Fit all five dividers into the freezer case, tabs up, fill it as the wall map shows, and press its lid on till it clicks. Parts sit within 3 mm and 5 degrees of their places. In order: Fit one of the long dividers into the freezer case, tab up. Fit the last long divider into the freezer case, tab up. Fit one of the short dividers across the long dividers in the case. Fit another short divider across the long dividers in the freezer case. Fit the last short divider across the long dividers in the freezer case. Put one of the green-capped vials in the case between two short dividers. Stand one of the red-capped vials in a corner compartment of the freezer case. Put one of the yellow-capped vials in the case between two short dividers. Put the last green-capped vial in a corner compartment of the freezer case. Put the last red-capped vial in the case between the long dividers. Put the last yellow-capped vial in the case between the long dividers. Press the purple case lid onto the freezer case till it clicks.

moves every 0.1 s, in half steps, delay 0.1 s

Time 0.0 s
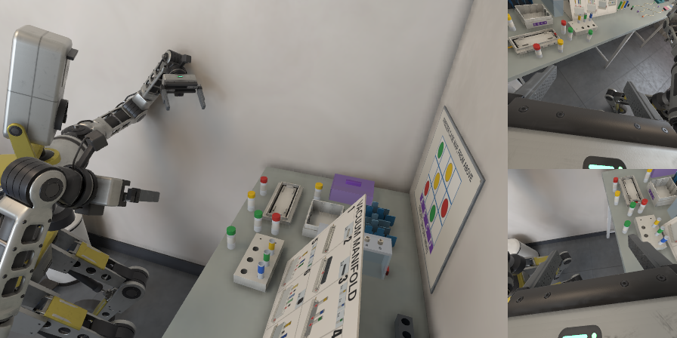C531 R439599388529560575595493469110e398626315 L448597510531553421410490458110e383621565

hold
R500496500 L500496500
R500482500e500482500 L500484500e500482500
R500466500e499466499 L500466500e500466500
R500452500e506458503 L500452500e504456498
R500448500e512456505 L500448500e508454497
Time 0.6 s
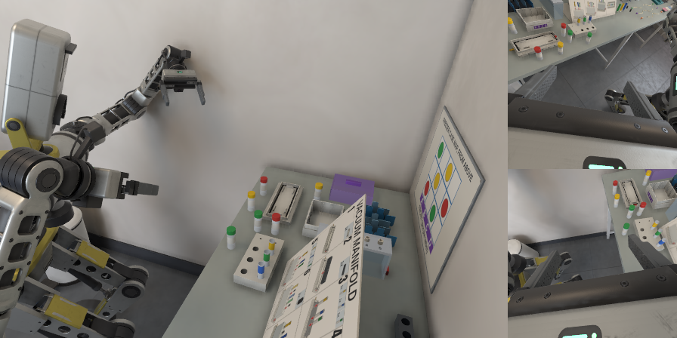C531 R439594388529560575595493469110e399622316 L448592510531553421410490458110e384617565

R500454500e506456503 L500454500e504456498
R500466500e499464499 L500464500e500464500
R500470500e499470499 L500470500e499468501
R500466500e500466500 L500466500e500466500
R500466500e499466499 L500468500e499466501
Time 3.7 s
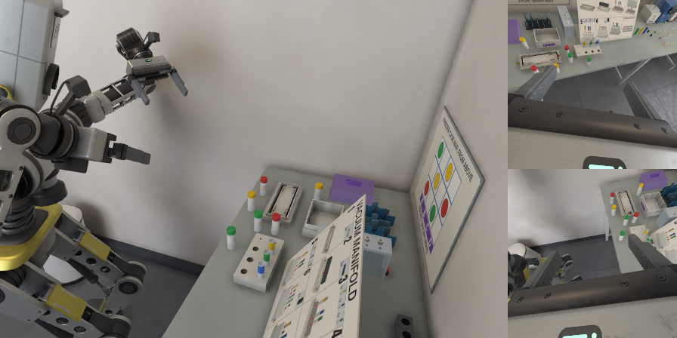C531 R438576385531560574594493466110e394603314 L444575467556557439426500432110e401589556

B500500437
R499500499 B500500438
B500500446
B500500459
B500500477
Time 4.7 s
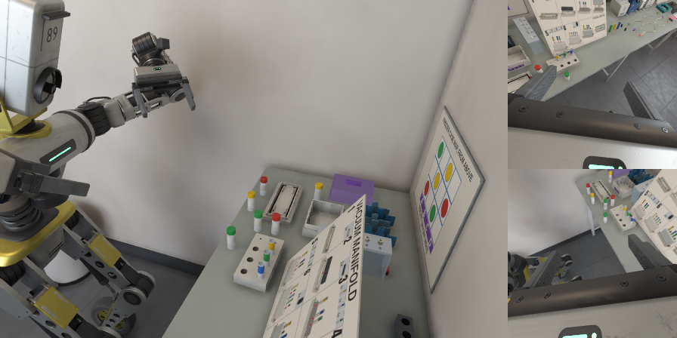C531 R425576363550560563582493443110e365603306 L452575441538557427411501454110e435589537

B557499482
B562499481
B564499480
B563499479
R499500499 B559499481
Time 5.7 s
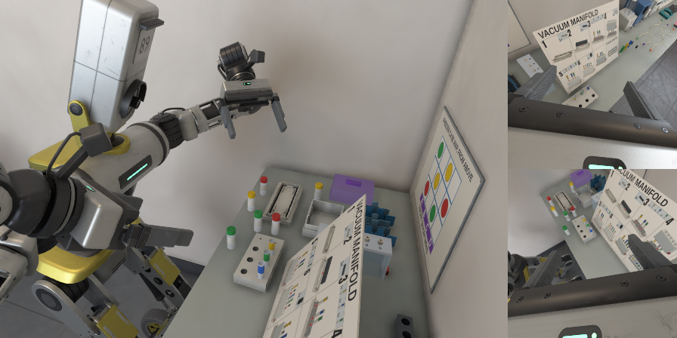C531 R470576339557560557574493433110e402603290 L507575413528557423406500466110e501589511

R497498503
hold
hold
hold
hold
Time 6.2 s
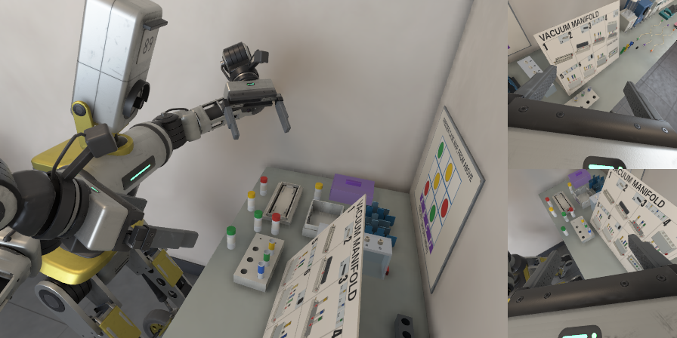C531 R471576339557560556574493433110e403603290 L507575412528557423406500466110e502589510

L522518509500494500494
L548538519501486501485
L571556529501480501500
L582564534501476501490
L590570538501474501500
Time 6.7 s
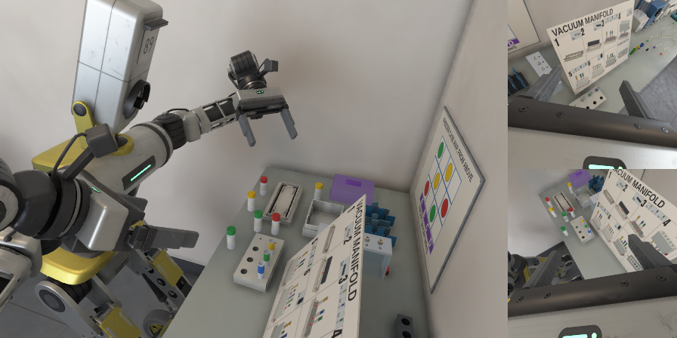C531 R471576339557560556574493433110e404603290 L516582416534558426409500458095e500593514

L591570540503474500491
L590570538503472500500
L590570538501472501490
L590570538501474501500
L588570540501474501491
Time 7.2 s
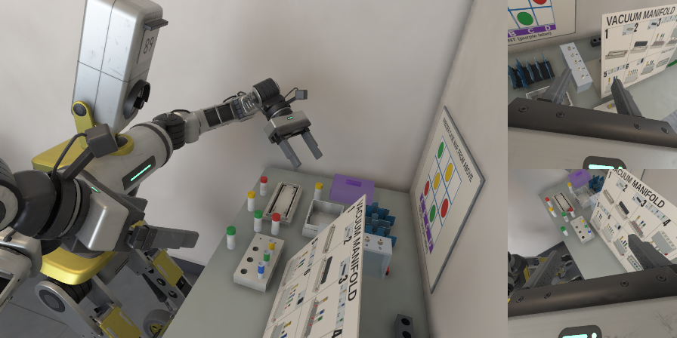C531 R471576339557560556574493433110e404603290 L540601425551559437422500437066e494601522

L588570540501474501500
L588570540501472501491
L587570538501472501500
L587568538501474501490
L587570538501474501500e513514485
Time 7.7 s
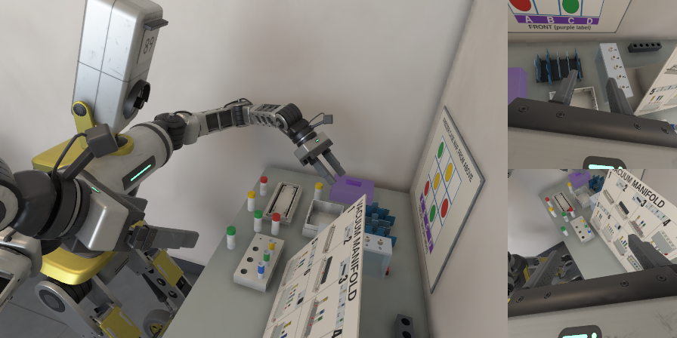C531 R471576339557560556574493433110e404603290 L564620436563561452440500420048e494606522

L587570538501474501491
L587568538501474501500
L584566536500474500495
L568554529500478500500
L548538522500484500500
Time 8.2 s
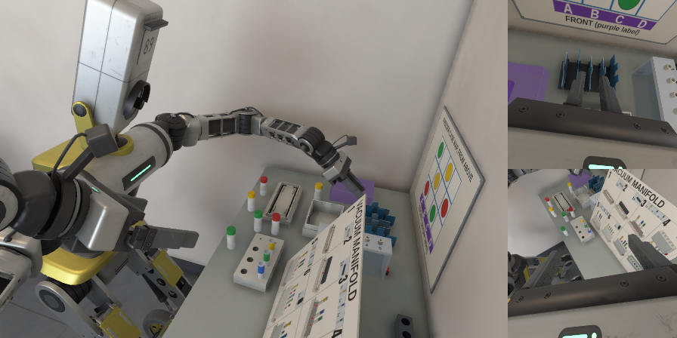C531 R471576339557560556574493433110e404603290 L587638446572562469460500408024e498612515

L527518511500492500500
hold
hold
hold
hold
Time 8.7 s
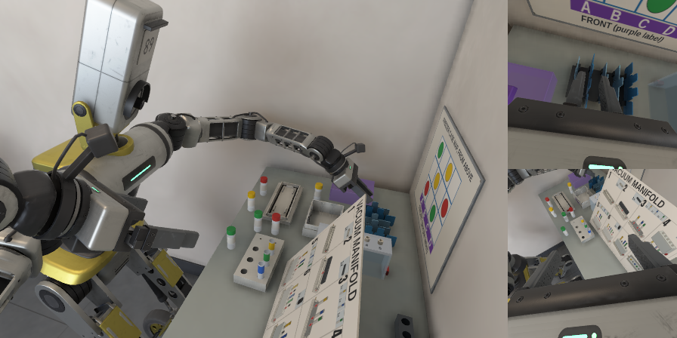C531 R471576339557560556574493433110e404603290 L594643449573563474466500406024e500614512

L510514495
L522530490500498500500
L531544487
L529546489
L521542492
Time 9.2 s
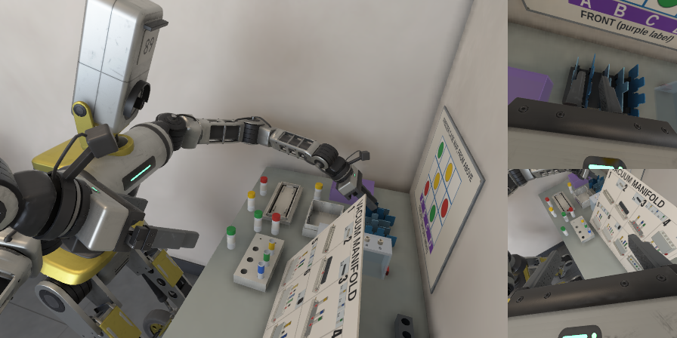C531 R471576339557560556574493433110e404603290 L599650447573563475467500406024e503616508

L513534495
L504520498
hold
hold
L500500500499500501476
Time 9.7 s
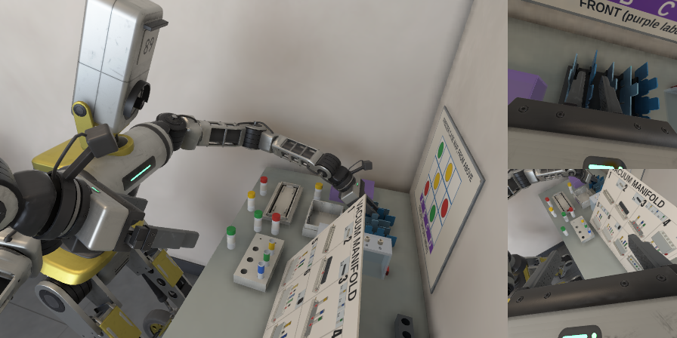C531 R471576339557560556574493433110e404603290 L601656446574563475467500406024e504619505

hold
hold
hold
hold
hold
L500472500
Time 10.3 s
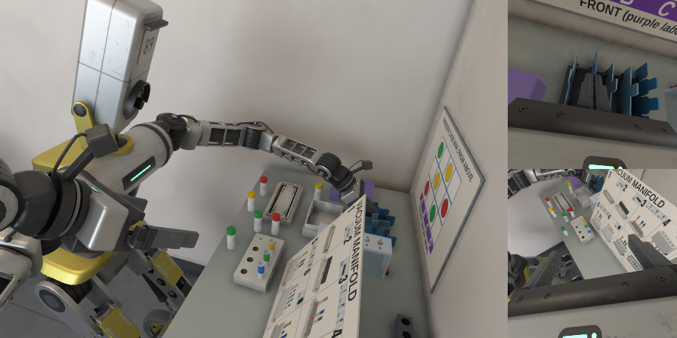C531 R471576339557560556574493433110e404603290 L601656446573563474467500406001e504619505

L499442499
L490424499500512500500
L477430495500524500500
L471448496500532500500
L467468492500536500500
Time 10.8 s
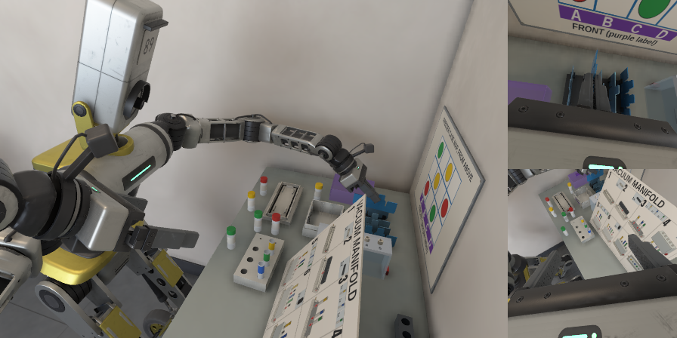C531 R471576339557560556574493433110e404603290 L598641446570563466457500410001e503614508

L464484492500538500500
L463492493500540500500
L462496495500540500500
L462498495500540500500
L462496495500540500500
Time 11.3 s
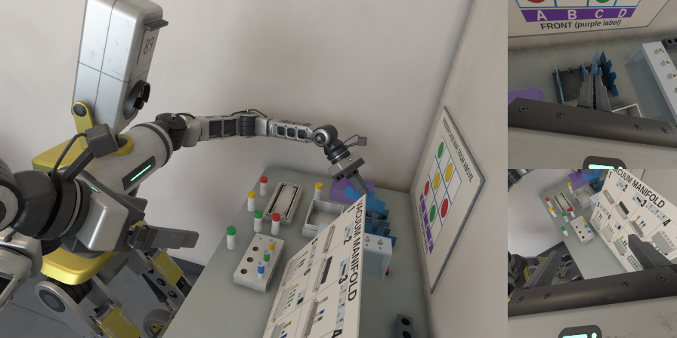C531 R471576339557560556574493433110e404603290 L588638444554563444428500430001e499612514

L462496495500538500500
L462496495500538500500
L462496495500540500500
L462496495500540500500
L460498496500538500500
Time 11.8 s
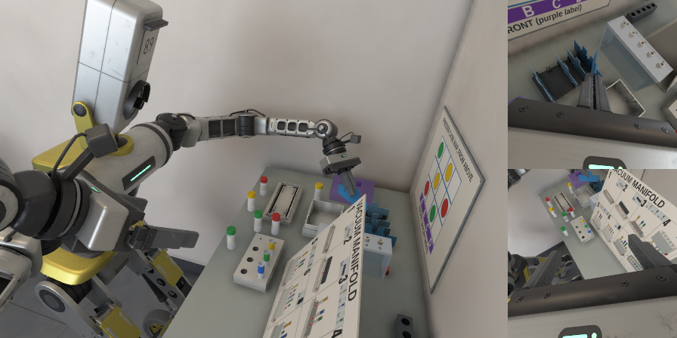C531 R471576339557560556574493433110e404603290 L578636443531563429408500460001e498613516

L460498496501538499500
L462496498501540499500
L460496499500540500500
L460496499500538500500e511494488
L460496499500538500500
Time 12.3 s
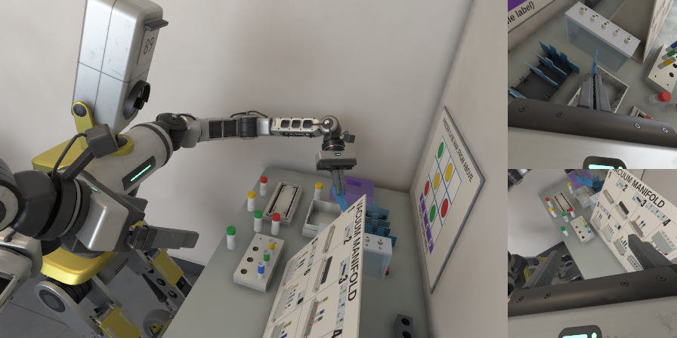C531 R471576339557560556574493433110e404603290 L567636442504563422400500495001e499614514

L460496499501538501500
L460502502501538501500
L462508500500536500500
L470522500500528500500
L480530501500518500500
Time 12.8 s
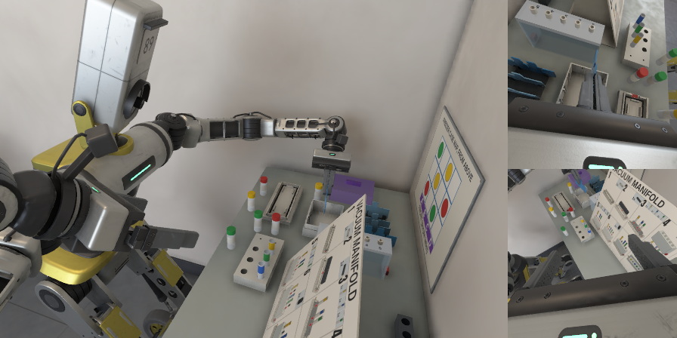C531 R471576339557560556574493433110e403603290 L557636442479563425404501528001e502614510

L492522500501510501500
L499508501
L500500500500500500500
hold
hold
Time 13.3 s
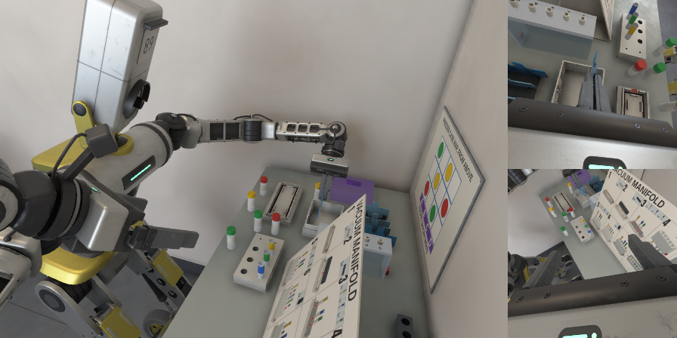C531 R471576339557560556574493433110e403603290 L555640442474563427406500534001e503615508

L501516501
L501534501500498500500
L501540501
L500538500
L500538500
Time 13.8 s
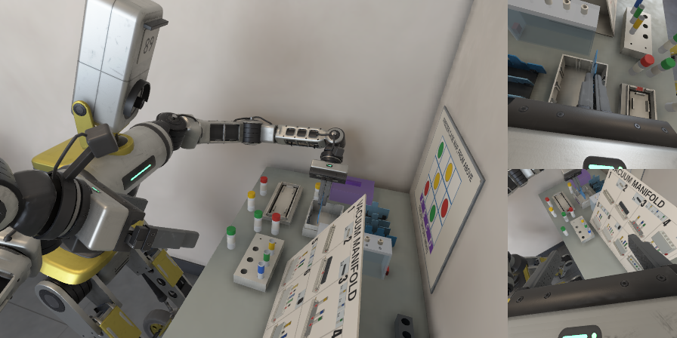C531 R471576339557560556574493433110e403603290 L555646443474563427406500533001e502617508

L500542500
L500540500
L500536500
L500522500
hold
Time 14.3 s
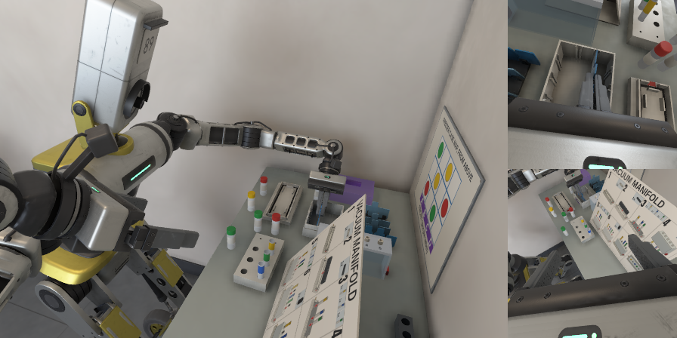C531 R471576339557560556574493433110e403603290 L555656443474563427406500533001e502621508

hold
L500500500500500500512
hold
hold
hold
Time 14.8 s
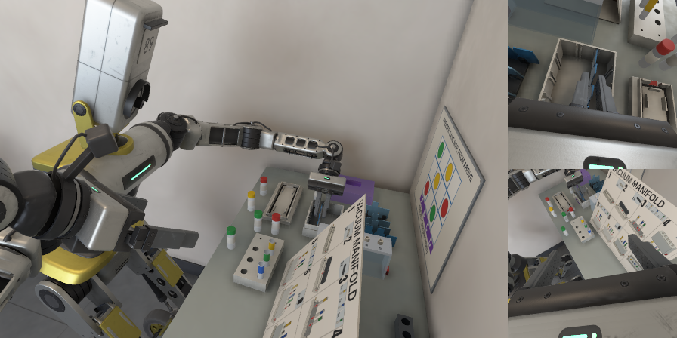C531 R471576339557560556574493433110e403603290 L555657443474563427406500533013e501621508

L500494500
L503472500500496500500
L507448495500490500500
L515446489500478500500
L522460485500468500500
L526472483500462500500
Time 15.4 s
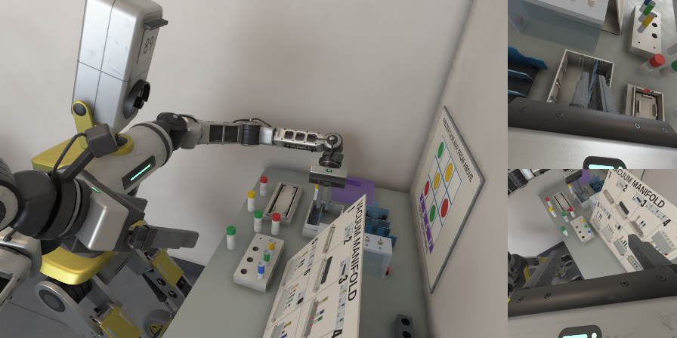C531 R471576339557560556574493433110e403603290 L557648441480563425403500525013e501618510

L527480482500460500500
L529484483500460500500
L528486485500460500500
L528488485499460499500
L528488485499460499500
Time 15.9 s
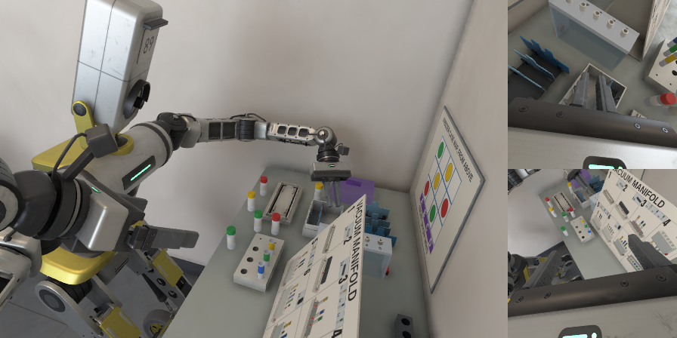C531 R471576339557560556574493433110e403603290 L564643437508564423401500490013e498616515

L528490485500460500500
L528490485500460500500
L528494487500460500500e504482501
L528498487499460501503e506488497
L528498487499460501500e508496491
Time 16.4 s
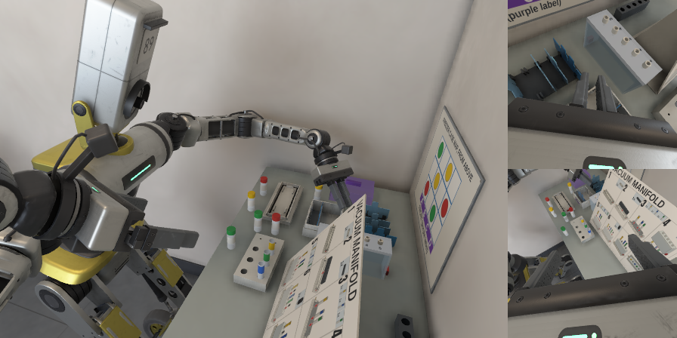C531 R471576339557560556574493433110e404603290 L571640433535563431411501455013e497614517

L526502486500460500500e512496487
L528504487500460500500
L528506487500460500504
L526508489500460500500
L526508489500458500500
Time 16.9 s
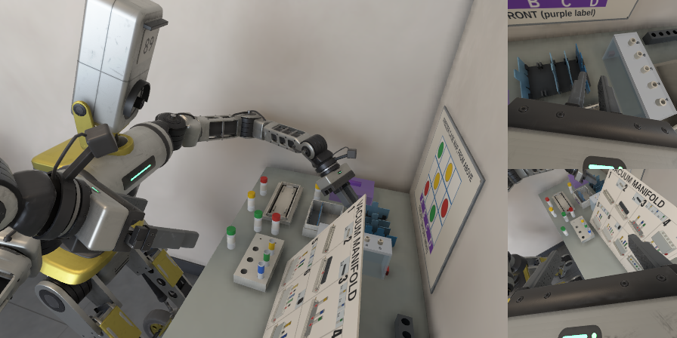C531 R471576339557560556574493433110e404603290 L579641429557563448433500426020e500613513

L526508489500458500500
L525510490500462500504
L521508492499468499500
L514506494499476499500
L508504497500488500500
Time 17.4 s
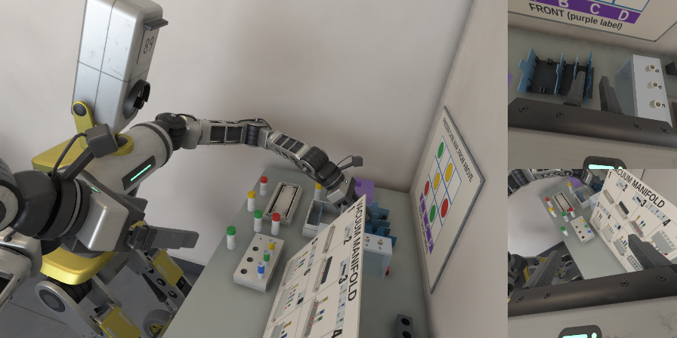C531 R471576339557560556574493433110e404603290 L585643426572563470462500408024e506616503

L503502500
hold
L499498499500500500500
hold
L503502500
L511514497
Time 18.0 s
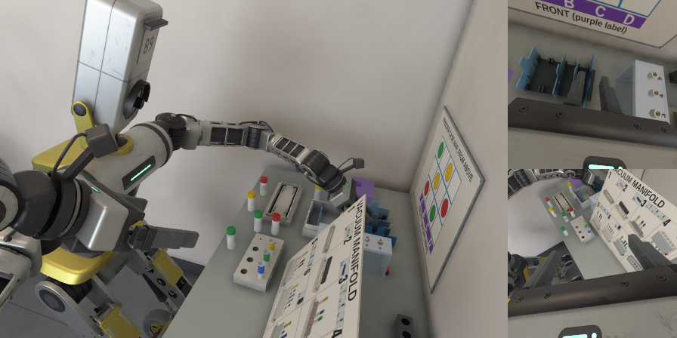C531 R471576339557560556574493433110e404603290 L586643426573563474467500406024e507617500

L521530492
L528542490
L528548490
L521544495
L511534497
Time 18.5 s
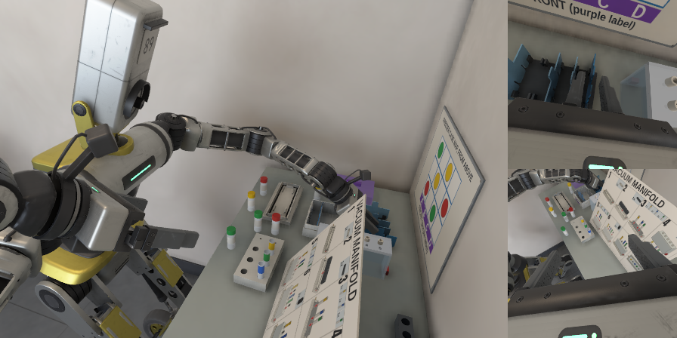C531 R471576339557560556574493433110e404603290 L592653424573563474467500406024e508620496

L504518498
L501506499
hold
L500500500500500500476
hold
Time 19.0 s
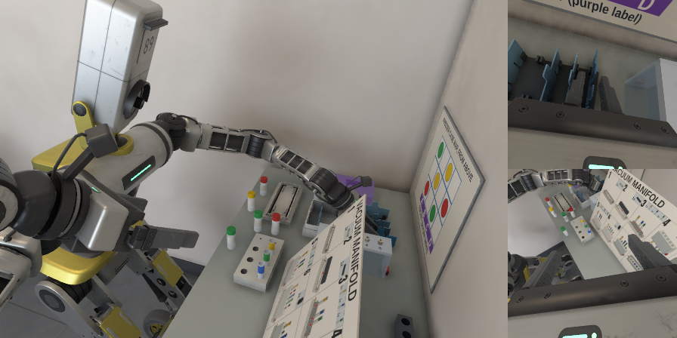C531 R471576339557560556574493433110e403603290 L593656424573563474467500406024e508622494

hold
hold
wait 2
L500472500
L499444501500502500500
L493426502500512500500
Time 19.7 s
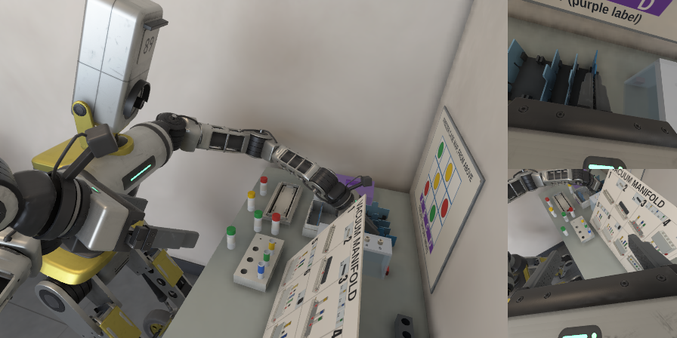C531 R471576339557560556574493433110e403603290 L593654424573563474467500406001e508621495

L486430506500522500500
L482446508500530500500
L478468510500536500500
L478484510500540500500
L476490511500540500500
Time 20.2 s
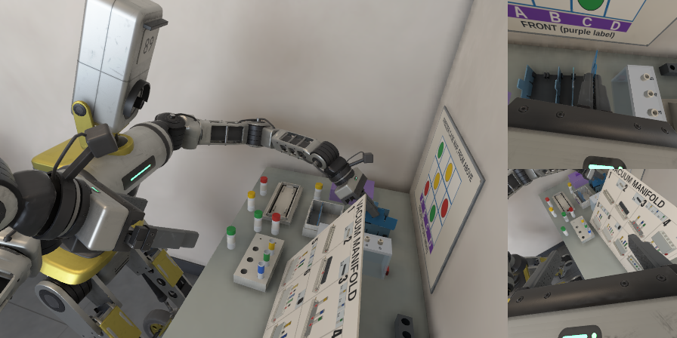C531 R471576339557560556574493433110e403603290 L589639425566563460448500415001e507615502

L475494510500538500500
L475496510500538500500
L475498510500540500500
L474498511500540500500
L472496513500540500500
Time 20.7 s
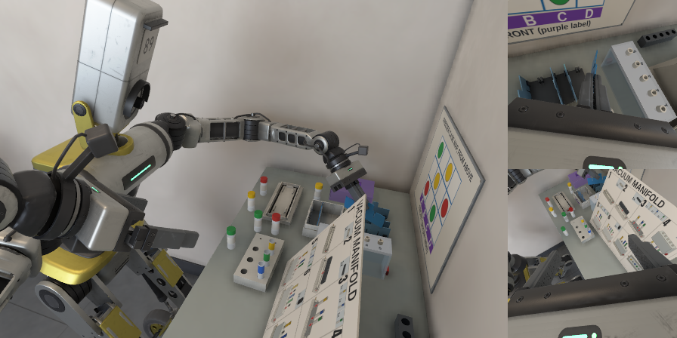C531 R471576339557560556574493433110e403603290 L583637428548563439421500438001e503614509

L472494513500538500500
L474496514500538500500
L474498514500540500500
L472498513500540500500
L472496513500538500500
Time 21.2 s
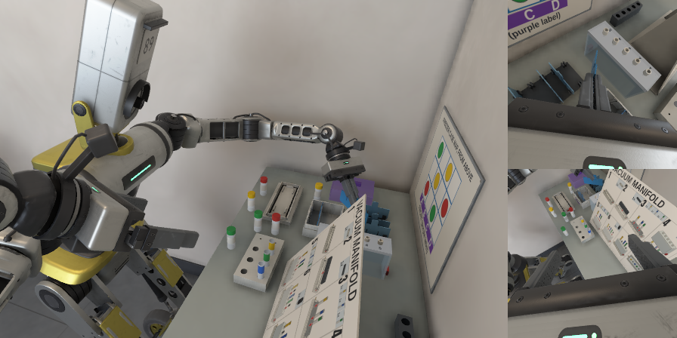C531 R471576339557560556574493433110e403603290 L576636432524563426405500470001e502615510

L474496514501538499500
L475494515501538499500
L472496515500540500500
L471498517500540500500
L474502517500538500500
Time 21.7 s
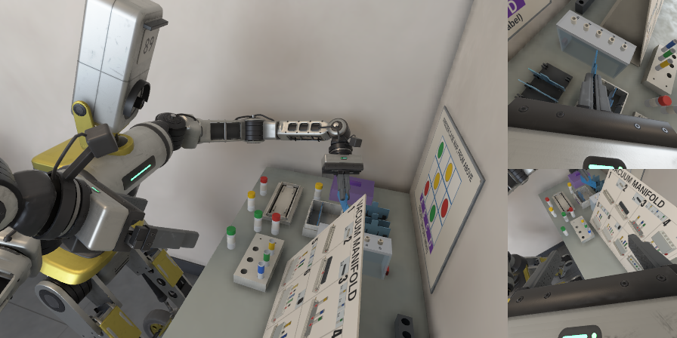C531 R471576339557560556574493433110e403603290 L568635436497563422400500505001e505614505

L475508515501536501500
L481520512501528501500
L486530509500518500500
L493524505
L499510501
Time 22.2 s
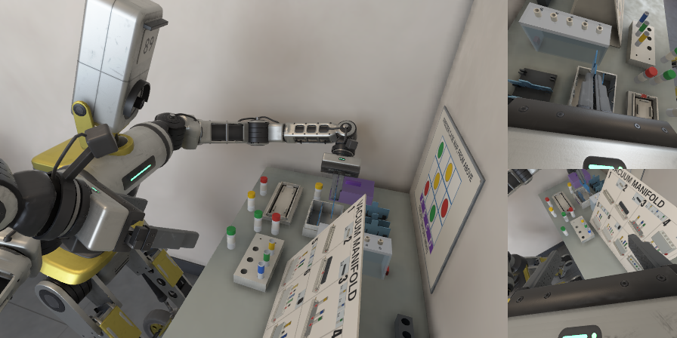C531 R471576339557560556574493433110e403603290 L563639439475563426405500532001e508614500

hold
hold
L501516501
L503532503
L503538503
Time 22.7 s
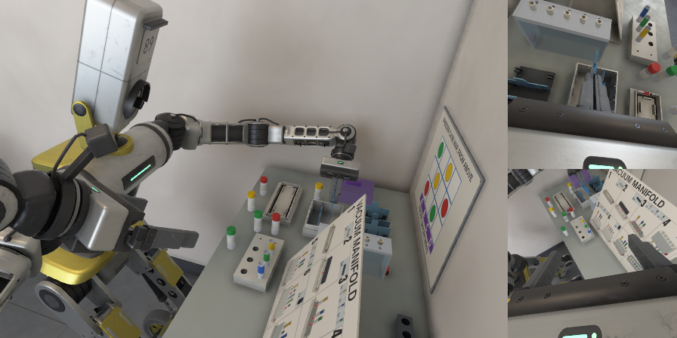C531 R471576339557560556574493433110e404603290 L563642440475563427406500533001e508615500

L501536501
L500538500
L499542499
L500540500
L500536500
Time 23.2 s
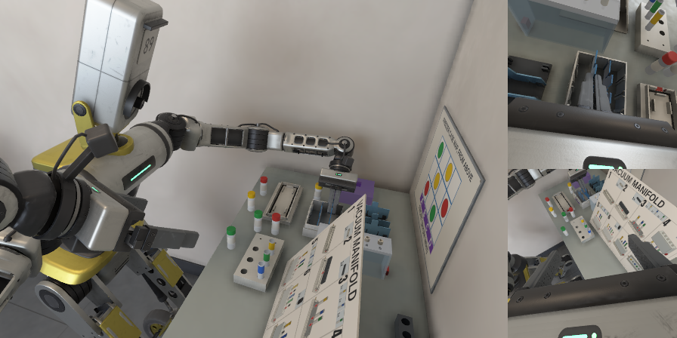C531 R471576339557560556574493433110e403603290 L563652440474563427406500533001e507619499

L501522501
hold
hold
L499498501500500500512
hold
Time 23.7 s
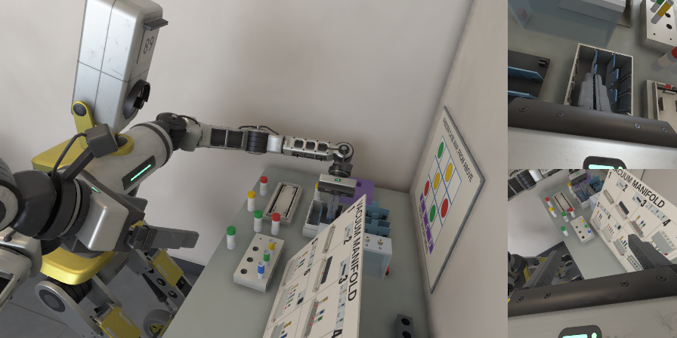C531 R471576339557560556574493433110e403603290 L563656440475563427406500533001e507621498

L500500500
hold
L500496500
L501472499500498500500
L506450497500492500500
L514452497500478500500
